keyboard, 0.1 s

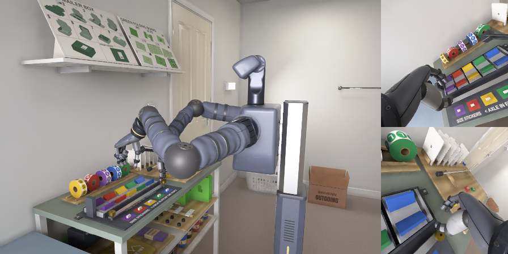R -144 457 1234, 0 100 0, -6 0 100, 36, tips 20 23 125, 24 73 125, 7 73 125, -10 40 66, -21 39 60. L -240 299 961, 0 100 0, 92 0 -38, 38, tips 15 -20 124, 24 -73 125, 6 -73 125, -10 -40 66, -22 -39 59. Base. Camera 492, 0 16 99, 100 0 0

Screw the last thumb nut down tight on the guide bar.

R> d8 s2 x2 thumb -2 1 0
